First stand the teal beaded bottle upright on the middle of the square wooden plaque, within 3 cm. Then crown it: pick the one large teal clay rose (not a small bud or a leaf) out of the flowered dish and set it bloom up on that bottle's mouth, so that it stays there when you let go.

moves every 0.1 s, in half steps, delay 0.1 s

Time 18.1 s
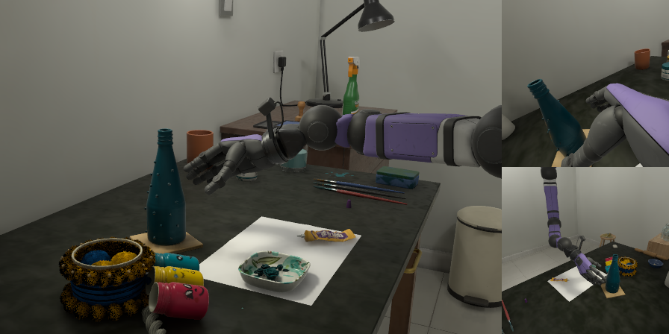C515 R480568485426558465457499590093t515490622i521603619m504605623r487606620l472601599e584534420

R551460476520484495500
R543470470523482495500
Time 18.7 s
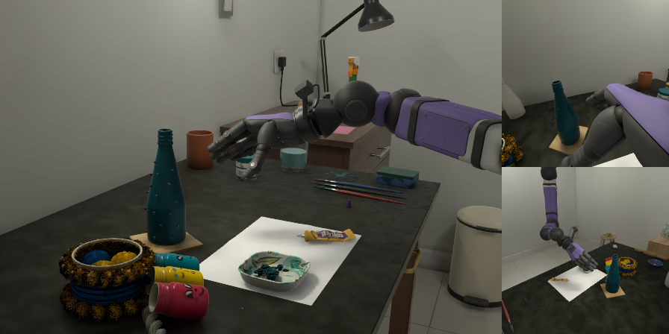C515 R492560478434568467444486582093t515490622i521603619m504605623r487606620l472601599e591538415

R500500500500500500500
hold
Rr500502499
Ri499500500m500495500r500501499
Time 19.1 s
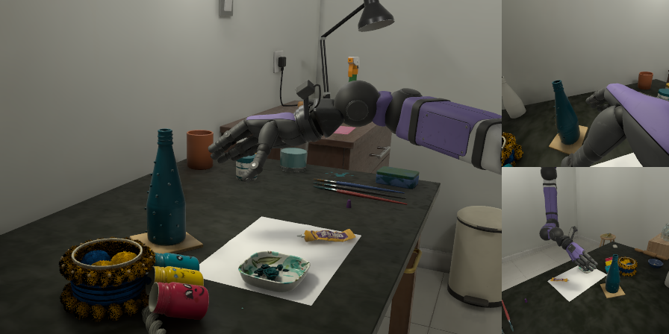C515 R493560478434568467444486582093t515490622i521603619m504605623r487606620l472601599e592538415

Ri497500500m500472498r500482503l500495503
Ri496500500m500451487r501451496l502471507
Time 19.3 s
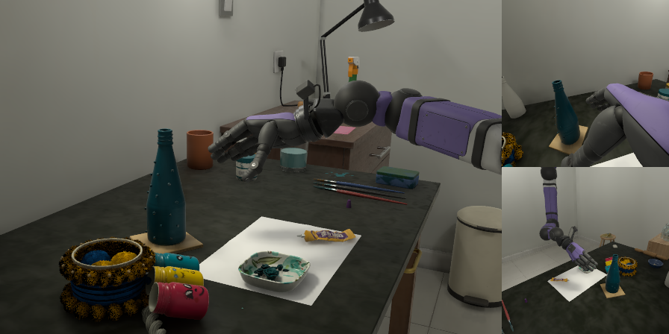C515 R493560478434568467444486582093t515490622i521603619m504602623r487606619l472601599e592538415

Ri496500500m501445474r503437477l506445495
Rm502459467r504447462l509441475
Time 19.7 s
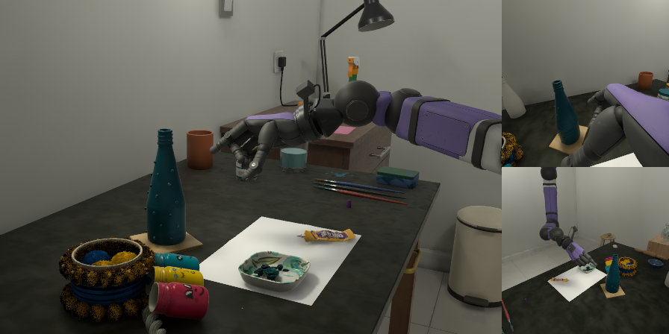C515 R493560478434568467444486582067t515490622i516603619m505541596r490537594l479541590e592538415

Rm501498495l502496489
R501500499r500499496
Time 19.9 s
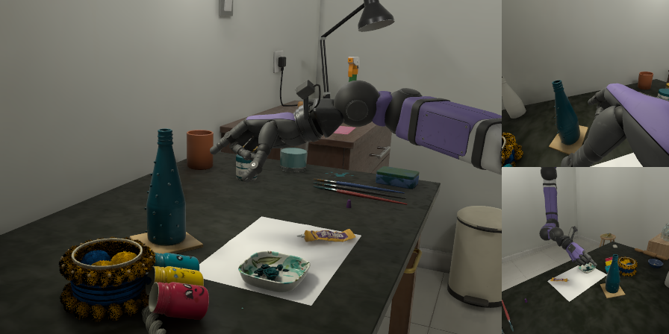C515 R493560478434568467444486582065t515490622i515603619m506537589r491532581l480533575e592538415

R502500496506498500500
R504500493511496503500t500504500i500496501l501500498
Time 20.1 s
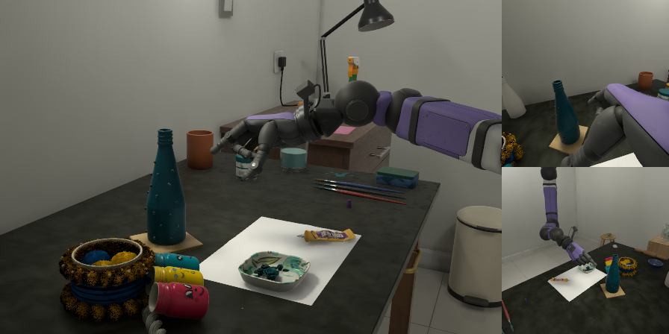C515 R493560478434568467444484581065t515490622i515603619m507537587r491532579l481532572e592538415

R507502485520490506500t500512500i500489503
R512504480527488508500t500512500
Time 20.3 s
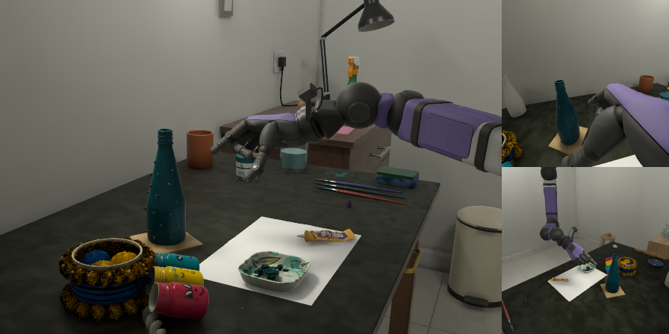C515 R493560477434568469442480579062t515492622i515601619m507537587r492531578l481532572e592538414

R513506476532486508500t500511500
R513506476535484508500t500511500i500493502
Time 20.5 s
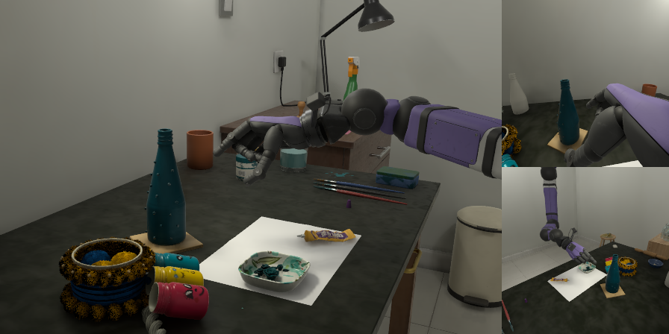C515 R495560475434570473439470574049t515501622i515593621m507537587r491531578l481532571e594539412

R513506476535482508500t500511500i500492501
R513504476535482508500t500509500i500491501
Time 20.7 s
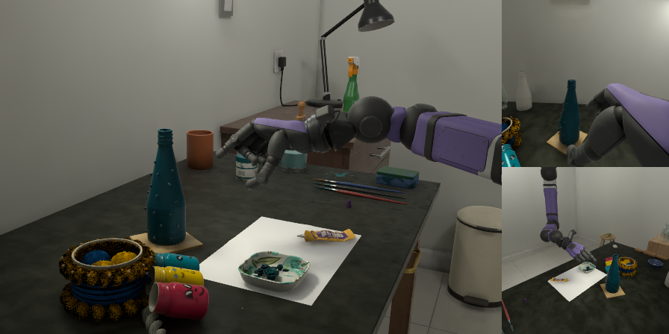C515 R496561473433571478436459565041t515507622i515590622m507537587r491531578l481532571e596540409

R513504476535484505500t500506500i500488501
R512504475535484505500t500504500
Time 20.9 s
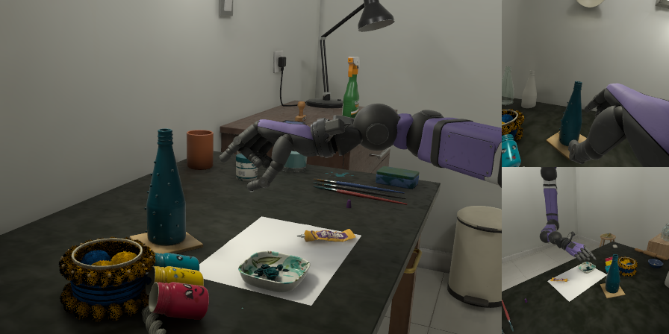C515 R497561470433572483433450555033t515512622i515584623m507537587r491531578l481532571e597541407

R512506475534482504500t500504500
R513506476534482501500t500505500i500493500
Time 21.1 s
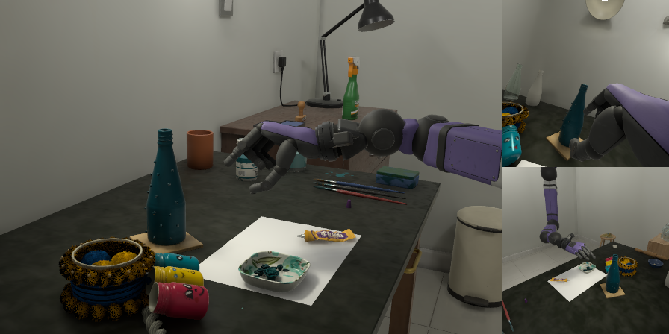C515 R498562468432573489431442544027t515515622i515577623m507537587r491531578l481532571e598542405

R513506476535482499500t500506500i500495500
R512506475535482497500t500498499i500493499
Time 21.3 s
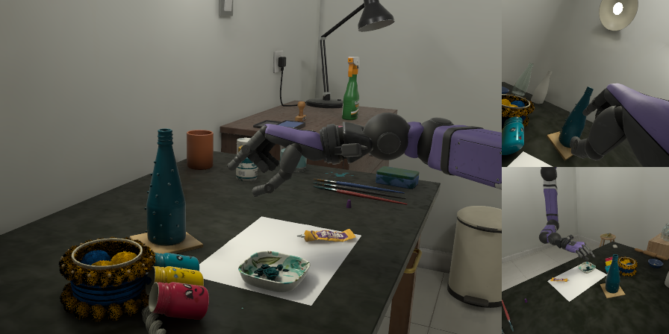C515 R500562465433574494428438531022t515518622i515574623m507537587r491531578l481532571e599542404

R512504475534482495500t501510497i501483497m500498497r500499497l501499498
R512502478534482492500t500501500i499500500m500499500r500500499l501500500
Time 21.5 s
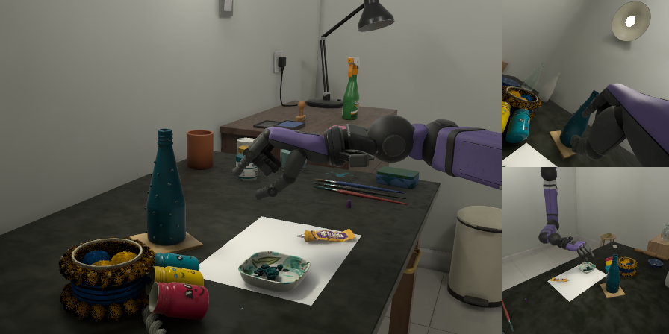C515 R501563463434575499426435518019t515519622i516570623m507537587r491531578l481532571e600542403

R512504478533482491500t500500501r500500501
R510504476533482488500t500499501i500506501r500500501
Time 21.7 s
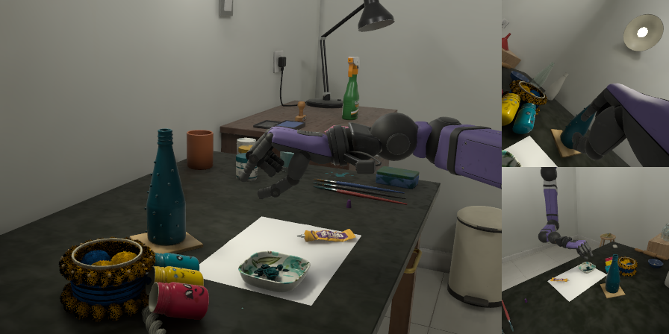C515 R503564460437577506423437502015t515522622i515568623m507536587r492531577l482532570e600542402

R510504476533484485500t500502500i500503500
R510504476531486484500
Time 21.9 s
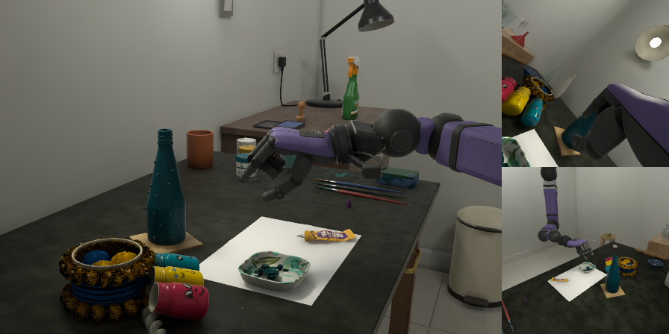C515 R504564458440579512420441490016t515522622i515569623m507536587r492531578l482532571e601543401

R509504478531486484500
R509504478532486481500i500501500
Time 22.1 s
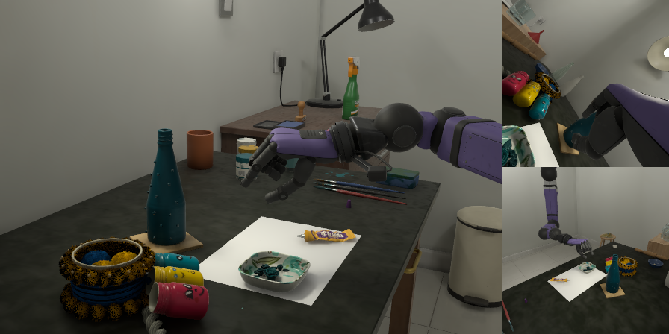C515 R505564456443581516418446482015t515523622i515571623m507536587r492531578l482532571e601543401

R506506478532486481500
R508510476532486481500
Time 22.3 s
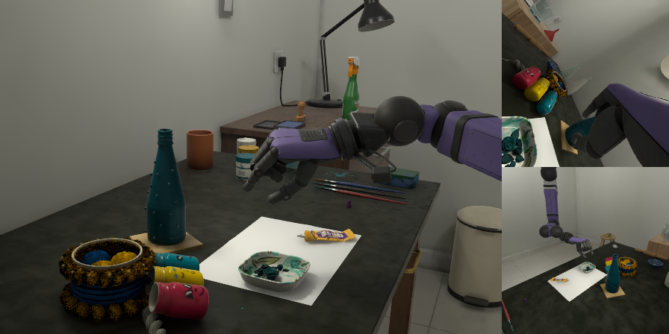C515 R506565454448582523415455472015t515523622i515571623m507536587r492531578l482532571e601543400

R509518478532486481500
R510524476532486481500
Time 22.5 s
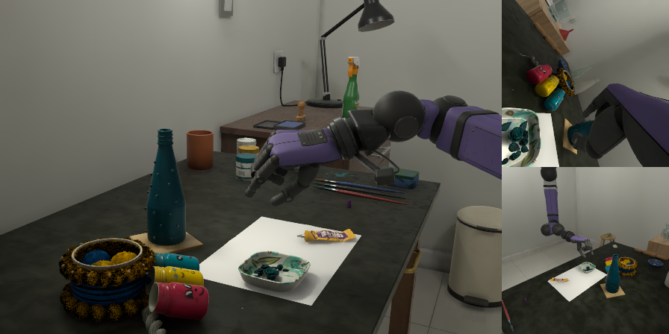C515 R508567451453582532414467460015t515524622i515571623m507536587r492531578l482532571e601543397

R510536476532486481500
R509546478530486479500
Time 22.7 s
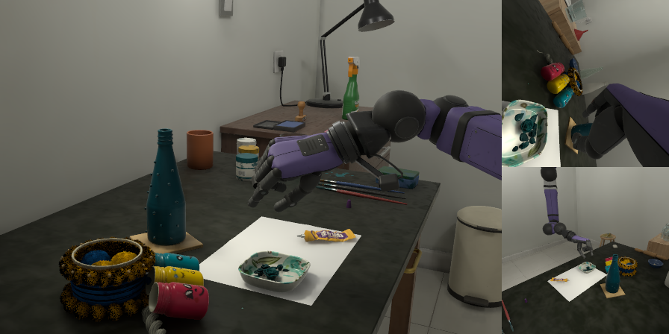C515 R509569450456582538415475454015t515524622i515571623m507536587r492531578l482532571e602544396

R509560478529488481500
R508564479529490484500
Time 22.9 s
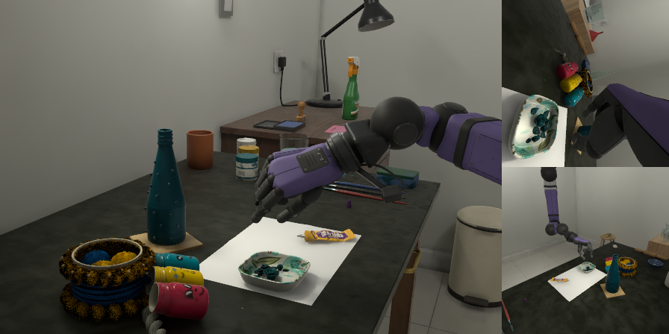C515 R510574448460580544416487448015t515524622i515571623m507536587r492531578l482532571e603544393

R509556480521492488500
R506538489514494492500
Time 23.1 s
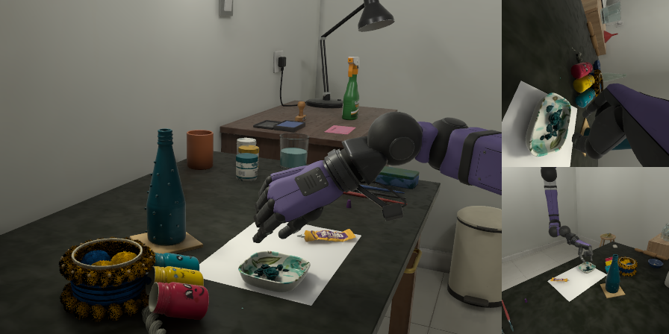C515 R511581445463578550417497444015t515524622i515571623m507536587r492531578l482532571e605544389

R501518499
hold
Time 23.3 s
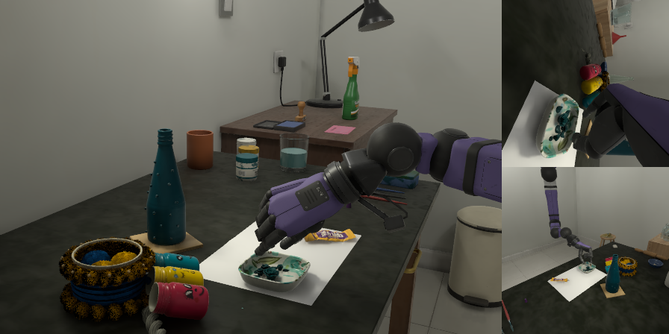C515 R511584445464577553418501442015t515524622i515571623m507536587r492531578l482532571e606544386

R500502500500500500500
R500500500
hold
R499506499
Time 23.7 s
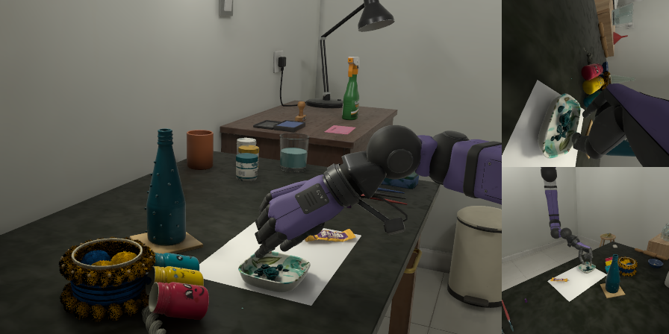C515 R511585445464577553418501442015t515524622i515571623m507536587r492531578l482532571e607544386

R499516499
R497528497
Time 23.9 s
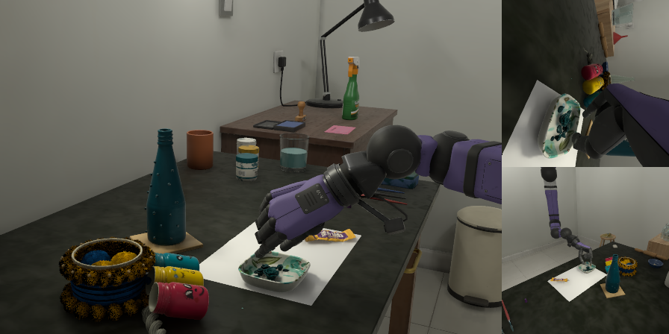C515 R511585445464577553418501442015t515524622i515571623m507536587r492531578l482532571e607544386

R497536497
R499536496501500499500
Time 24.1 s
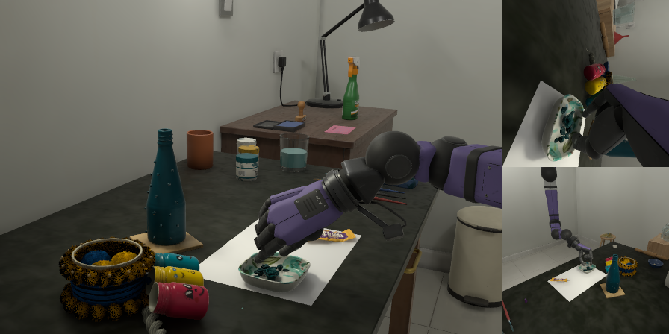C515 R511588445464577553418501442015t515524622i515571623m507536587r492531578l482532571e607544385

R500530497
R500520500
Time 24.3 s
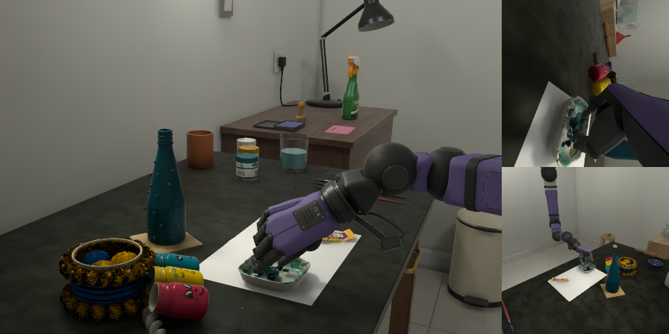C515 R511593444464577553418502442015t515524622i515571623m507536587r492531578l482532571e607544385

R500510500
R500504500
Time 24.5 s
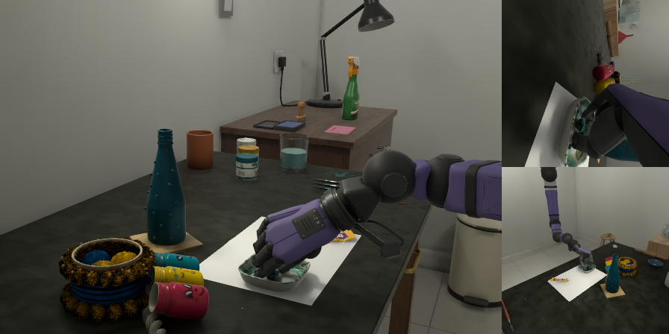C515 R511594444464577553418502442015t515524622i515571623m507536587r492531578l482532571e607544385

hold
hold
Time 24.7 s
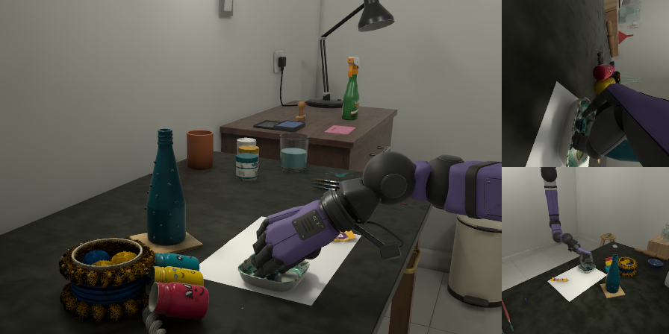C515 R511594444464576554418502442015t514524622i515571623m507536587r492531578l482532571e608544385

Rt501504500i500497500
Ri500496500
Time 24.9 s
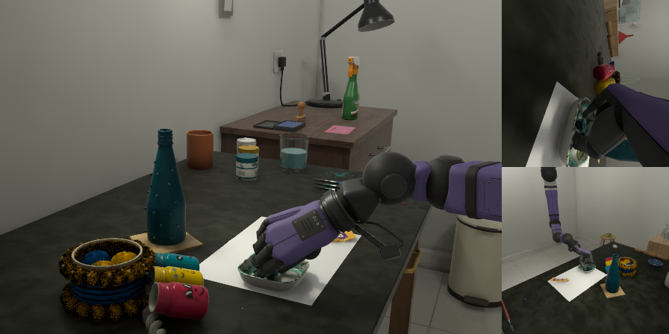C515 R511594444464576554418502442015t514524622i515571623m507536587r492531578l482532571e608544385

Rt501505500i500495500
Rt501504500i501494499
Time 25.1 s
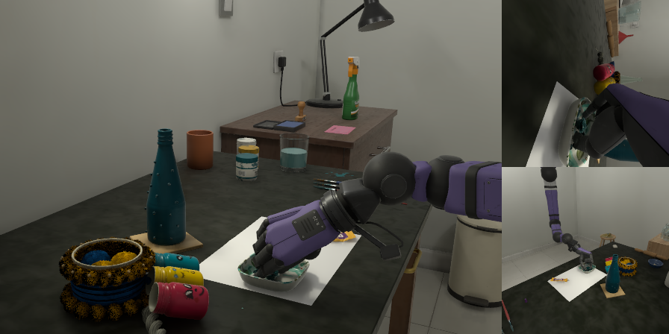C515 R511594444464576554418502442012t514525622i515570623m507536587r492531578l482532571e608544385

Rt501504500i501494499
Rt502504500
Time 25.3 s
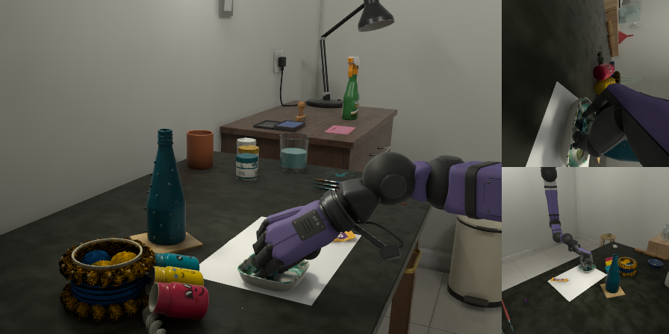C515 R511594444464576554418502442009t514527622i515567623m507536587r492531578l482532571e608544385

Rt502501500i500502501
Rt502503499i501500500m500500497r500500498l501500498
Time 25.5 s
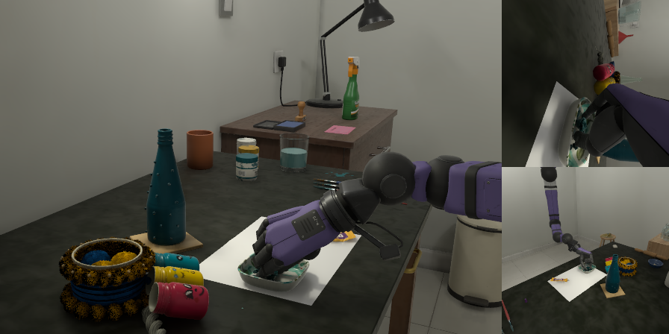C515 R511594444464576554418502442008t514528622i515566622m507536587r492531578l482532571e607544385

Rm500499496r500499496l501499497
Rt501504499i500497499m500498496r500499496l501499496
